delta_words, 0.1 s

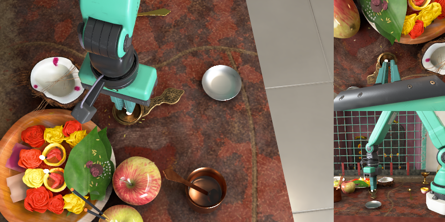R -87 717 320, 0 100 0, -95 0 30, 9. Camera 748, -2 92 39, 100 2 0

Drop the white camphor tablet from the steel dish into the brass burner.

R right 0 open 30
